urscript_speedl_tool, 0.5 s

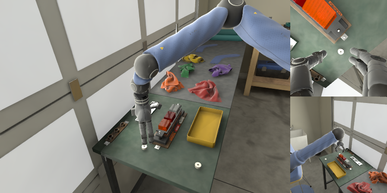R -49 585 640, 0 100 -1, 19 -1 -98, 69, tips 0 -48 176, 15 44 178, -15 44 178. Base. Camera 1465, -4 51 86, 100 9 0

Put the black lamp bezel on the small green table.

speedl(in_tool([0.206, -0.132, -0.072, 0.01, 0.01, -1.17]), a=5)
rq_move(142)
set_thumb([0.000, 0.002, 0.000])
set_index([0.000, 0.000, 0.000])
set_middle([0.000, 0.000, 0.000])
set_base([0.000, 0.000, 0.000])
